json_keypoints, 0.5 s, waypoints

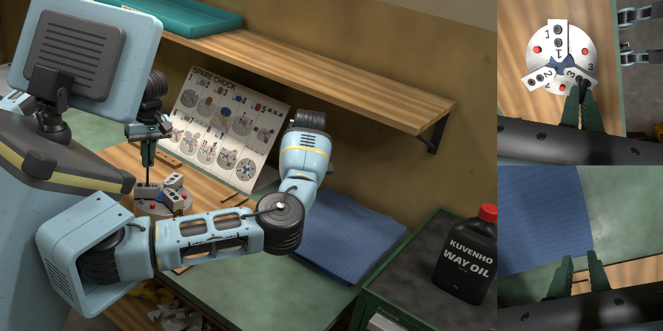R 600 -321 162, 0 -1 -100, -100 0 0, 22. L 401 19 185, -2 -3 -100, -92 40 0, 6. Base. Camera -377 -901 893, 69 52 -50, 65 -75 11
{"right": {"points": [600.8, -320.6, 281.6, 621.4, -321.2, 161.5, 579.5, -321.4, 161.6]}, "left": {"points": [403.0, 22.6, 304.7, 389.4, 24.3, 184.8, 412.9, 14.1, 184.7]}, "base": [0.0, 0.0, 0.000]}

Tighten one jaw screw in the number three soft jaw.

{"right": {"points": [600.1, -322.0, 281.7, 620.9, -321.8, 161.7, 579.1, -322.0, 161.7]}, "left": {"points": [405.3, 21.1, 303.3, 400.5, 31.1, 183.4, 400.5, 11.0, 183.4]}, "base": [-0.1, 0.2, 0.000]}
